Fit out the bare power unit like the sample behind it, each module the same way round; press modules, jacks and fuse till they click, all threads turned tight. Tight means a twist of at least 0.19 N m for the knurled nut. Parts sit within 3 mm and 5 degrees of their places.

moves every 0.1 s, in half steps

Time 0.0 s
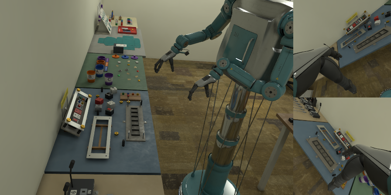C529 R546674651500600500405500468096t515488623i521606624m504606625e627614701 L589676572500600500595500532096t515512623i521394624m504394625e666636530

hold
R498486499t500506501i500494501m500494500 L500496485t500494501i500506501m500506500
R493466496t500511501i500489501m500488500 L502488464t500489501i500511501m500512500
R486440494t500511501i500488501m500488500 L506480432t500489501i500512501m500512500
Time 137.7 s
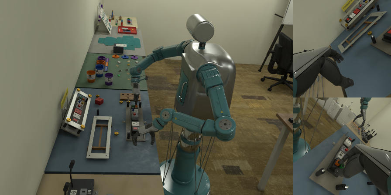C529 R502739652500600499504499400010t515528625i516563625m506544574e540673730 L516727525500600500600500506073t515497624i521409626m504409625e604671491

R507540513508500497500e498504494
R505534508i499509502
R505534508
hold
hold
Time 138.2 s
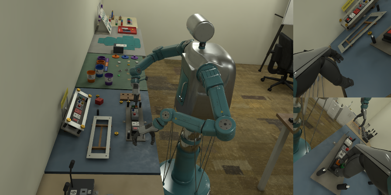C529 R502740652501600499503499400011t515528625i515565626m506544574e540673730 L516727525500600500600500506073t515497624i521409626m504409625e604671491

R502514504504500500500
R500496502502500502500
R498482498
R498470500i499505500
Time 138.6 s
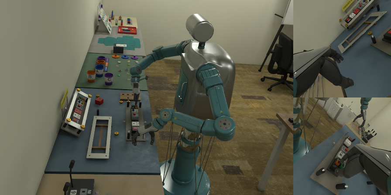C529 R502738652500600499503499400015t515528625i514573627m506544574e540672731 L515727525500600500600500506073t515497624i521409626m504409625e604671491

R501464516502508500500i500496499
R501468536500520500500i501493498
R501480560500540500500
R502492578500558500500
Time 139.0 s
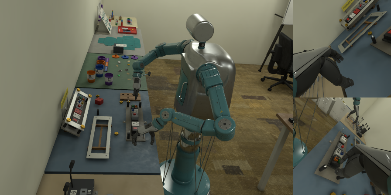C529 R502732662500600500483500402012t515528625i515567625m506544574e546667738 L515727525500600500600500506073t515497624i521409626m504409625e604671491

R503498587500568500500
R503500589500572500500
R503500591500572498500
R503500591500572500500
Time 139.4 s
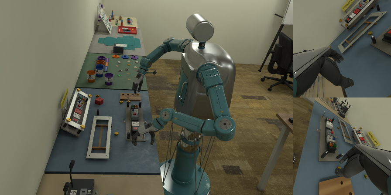C529 R503732681500600500437500423012t515528625i515566625m506544574e561659749 L516727525500600500600500506073t515497624i521409626m504409625e604671491

R503502591500572500500
R503506589500572500500
R501514584500570500500
R502524576500566500500
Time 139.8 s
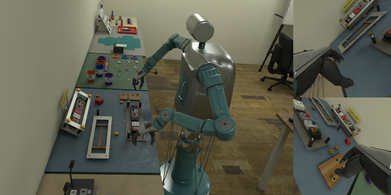C529 R504734698500600500407500463012t515528625i515566625m506544574e571652753 L516727525500600500600500506073t515497624i521409626m504409625e604671491

R501536558500558500500
R499542536500546500500
R499540516500530500500
R500534504500516500500
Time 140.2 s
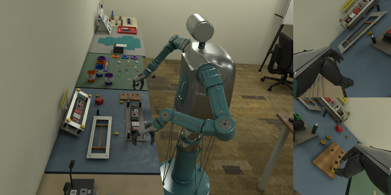C529 R504742705500600500400500491012t515528625i515566625m506544574e572655753 L516727525500600500600500506073t515497624i521409626m504409625e604671491

R500520500
hold
hold
R502516500
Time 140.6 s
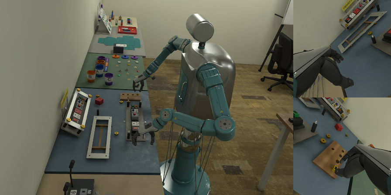C529 R504744705500600500400500492012t515528625i515566625m506544574e571657752 L516727525500600500600500506073t515497624i521409626m504409625e604671491

R502530500
R502534500
R502528500e492512495
R500516500
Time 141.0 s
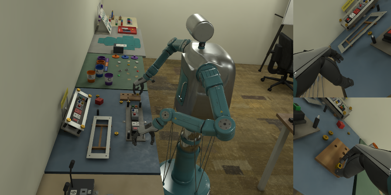C529 R505750705500600500400500492012t515528625i515566625m506544574e570660751 L516727525500600500600500506073t515497624i521409626m504409625e604671491

hold
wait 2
Rt500506500i500495500
hold
Rt500506500i500495500
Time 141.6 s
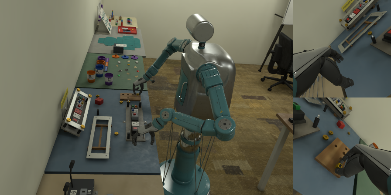C529 R504750705500600500400500492007t515532625i515563626m506544574e570660751 L516727525500600500600500506073t515497624i521409626m504409625e604671491

Ri501495500
Rt500502499i500498499
Rt500506498i500495498m500500499
Rt501510496i501492497m500500497
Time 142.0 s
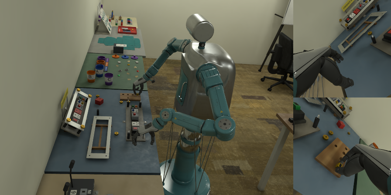C529 R504750705500600500400500492004t515533625i515561625m506544574e570660751 L516727525500600500600500506073t515497624i521409626m504409625e604671491

Rt501512496i502490497
Rm500500497
Rm500500497
R500490500t500510497m500500497
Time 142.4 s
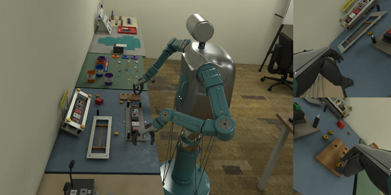C529 R504750705500600500400500492003t516535624i516561625m506544571e570660751 L516727525500600500600500506073t515497624i521409626m504409625e604671491

R500470500500496502500m500500497
R499442490500480502500
R500414470500458500500t501510497i501490497m500500497
R501414438500440500500
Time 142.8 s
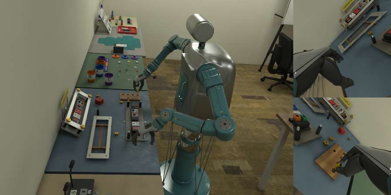C529 R504739703500600500403500478003t515535624i516561625m506544567e572653753 L516727525500600500600500506073t515497624i521409626m504409625e604671491

R500440400500430500500
R498470373500426500500t502510497m500500497
R499488361500424500500
R501498360498424500500e415554453
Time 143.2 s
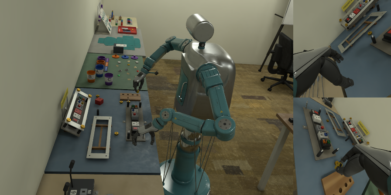C529 R504731679499600500426500432003t515535624i516561625m506544564e563659750 L516727525500600500600500506073t515497624i521409626m504409625e604671491

R501500360498424500500m500501498
R499500361500424500500
R501502364500426500500
R502510378498432500500
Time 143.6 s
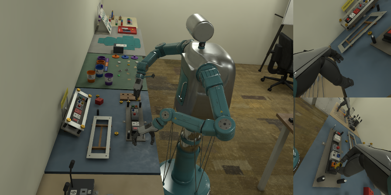C529 R504731649500600499472500404003t516535624i516561625m506545562e543669735 L516727525500600500600500506073t515497624i521409626m504409625e604671491

R500522400498442500500
R499532432498458502500
R501538466500476502500
R501532490500490500500
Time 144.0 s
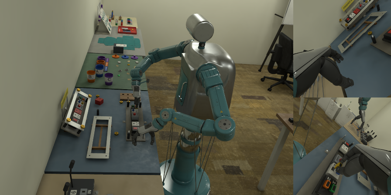C529 R504737634500600499504499400003t516535624i516561625m506545562e533675720 L515727525500600500600500506073t515497624i521409626m504409625e604671491

R500516500500496500500
hold
R500500500
hold
hold
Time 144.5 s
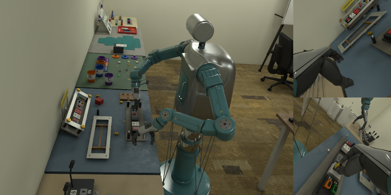C529 R504739634500600499505499400003t516535624i516561625m506545562e533676719 L516727525500600500600500506073t515497624i521409626m504409625e604671491

R500502502498502502500
R502504504
R502506504
R500506502
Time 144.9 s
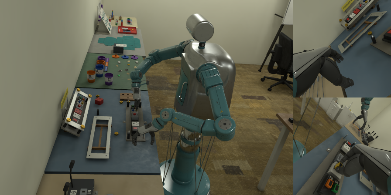C529 R504740634499600498504498400003t516535624i516561625m506545562e533676720 L516727525500600500600500506073t515497624i521409626m504409625e604671491

R500508500
R500508500
R500508500
R500508500
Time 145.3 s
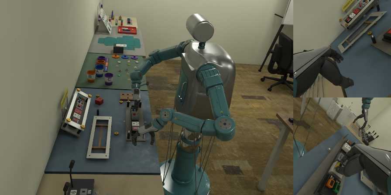C529 R504741634499600498505498400003t516535624i516561625m506545562e534677720 L516727525500600500600500506073t515497624i521409626m504409625e604671491

R500506500
hold
hold
R500510502t502511497i502488496e498498502
R502516504t502512497
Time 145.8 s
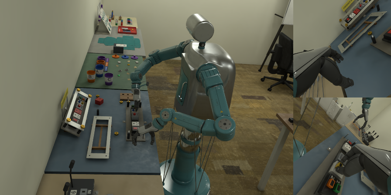C529 R504742634499600498504498400003t516535624i516561625m506545562e533677720 L516727525500600500600500506073t515497624i521409626m504409625e604671491

R502514504i502487496
hold
Rt501512496
hold
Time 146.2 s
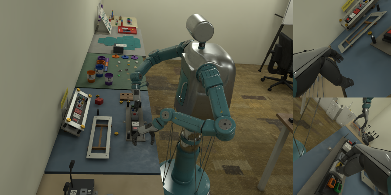C529 R504743635499600498504498400003t516535624i516561625m506545562e533677720 L516727525500600500600500506073t515497624i521409626m504409625e604671491

hold
R500504502t501506498i501493498
R500498500500500500500t500500501i500499500
Rt500499500i500501500
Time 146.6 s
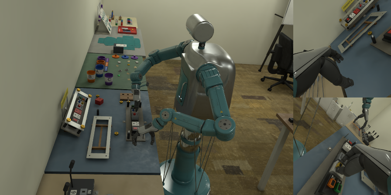C529 R504742634499600498504498400005t515534625i516562626m506545562e533677720 L516727525500600500600500506073t515497624i521409626m504409625e604671491

Rt500499500i500502500
R500498500t500498500i500502500
R500494500t500497500i500502500
R498482500t500497500i500503500
R500470500t500496500i500501500m500500502
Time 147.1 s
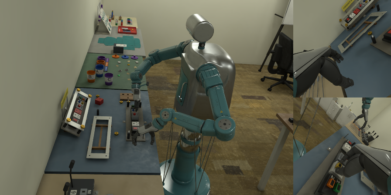C529 R504741635499600498504498400009t515531625i516565626m506545562e533676720 L516727525500600500600500506073t515497624i521409626m504409625e604671491

R500468500m500499506
R500476502
R497488516i499500500
R494496530m500498505
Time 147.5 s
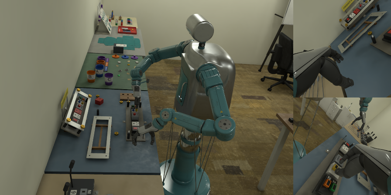C529 R504736636499600498504498400011t515528625i516565626m506544568e533674722 L516727525500600500600500506073t515497624i521409626m504409625e604671491

R496500526
Rm500499504
hold
Rm500501502
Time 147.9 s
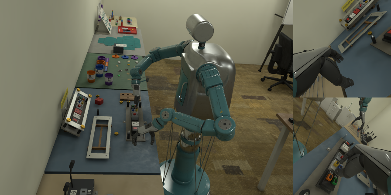C529 R503736639499600498504498400011t515528625i515565626m507542572e535673724 L516727525500600500600500506073t515497624i521409626m504409625e604671491

hold
R500506500502500500500
R498516500504500498500m500501501
R500526502506500496500
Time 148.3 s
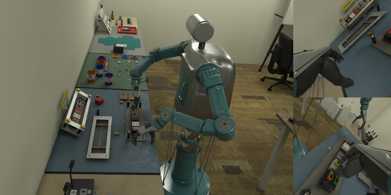C529 R503738639500600500504500400011t515528625i515565626m507543574e534674723 L516727525500600500600500506073t515497624i521409626m504409625e604671491

R502532504
R504532504504500498500
R505536508506500498500
R505534510i500503501
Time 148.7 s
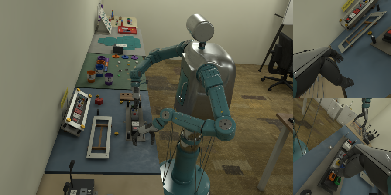C529 R503740639500600500504500400010t515528625i515563624m507544574e534675722 L516727525500600500600500506073t515497624i521409626m504409625e604671491

hold
Ri500505502
hold
Ri500506502
Ri499506502
Ri499507502
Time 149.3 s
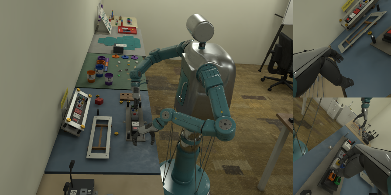C529 R503740639500600499504499400010t515528625i515563624m507544574e534675722 L516727525500600500600500506073t515497624i521409626m504409625e604671491

R507530511i499507502
R504512506504500498500i499508503
R500494502502500500500
R500480500i500507502
R500468498e492478503
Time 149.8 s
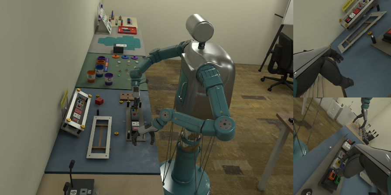C529 R503739639500600500504500400014t515528625i515570627m507544574e534674723 L515727525500600500600500506073t515497624i521409626m504409625e604671491

R502464502504500498500i500497499
R506466506506500498500i500495499
R503480508504498498500i500495499
R502492504
